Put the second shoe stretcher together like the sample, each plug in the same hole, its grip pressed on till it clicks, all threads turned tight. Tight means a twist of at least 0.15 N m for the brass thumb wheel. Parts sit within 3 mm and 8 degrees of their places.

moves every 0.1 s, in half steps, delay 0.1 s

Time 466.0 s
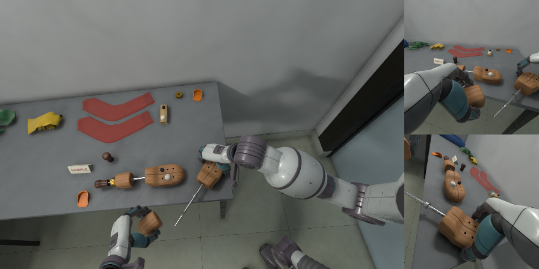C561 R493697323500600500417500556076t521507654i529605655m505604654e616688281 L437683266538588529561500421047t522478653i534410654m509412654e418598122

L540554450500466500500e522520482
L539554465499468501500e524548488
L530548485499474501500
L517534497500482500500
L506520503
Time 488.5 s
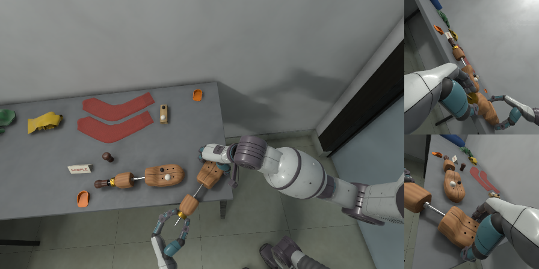C561 R493697323500600500418500557077t521507653i530605655m506604655e616688281 L460697273557499582580478444033t521468652i534416654m509414654e464648112

L501500499454500438500m500505500
L500500500458502446500i500503501m500505500
L501500499465502458500t500496499i499500500m500501499
L497500500479502476500t501486498i499504499m499505498
L500500500499502501500t502475494i498509497m499510496
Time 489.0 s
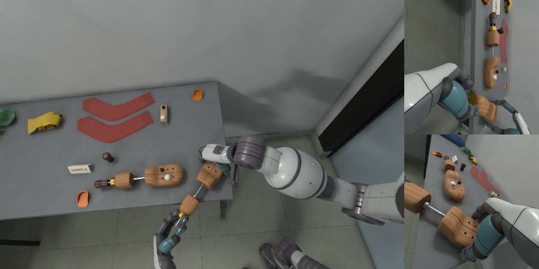C561 R493697323500600500417500556077t521507653i530605655m506604655e616688282 L460697273556499583555425462031t521470653i533419654m509418654e438629116

L499498501518500527500t503471491i499512496m499513495
L500500500529500544500
L499502499535500550500t502472491i498514496m500515495
L497500500543498559500
L497500500554498573500
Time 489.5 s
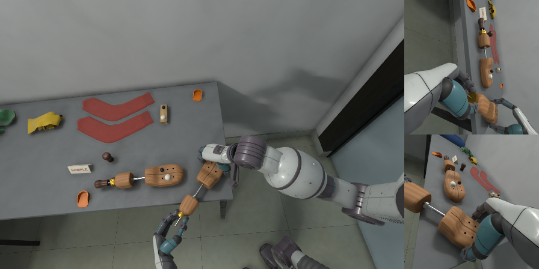C561 R493697323500600500417500556076t521507653i530605655m506604655e616688281 L460697273557500582572452450026t522466653i534420654m509419654e458644111

L499500499564498586500t501475493i498513497m499513495
L499500499568498593500t501477493i499511496m499512495
L499502499569498594500t502479494i499510497m499511496
L499502499571498596500t502481495i499509497m500510496
L499502499571500596500t502482495
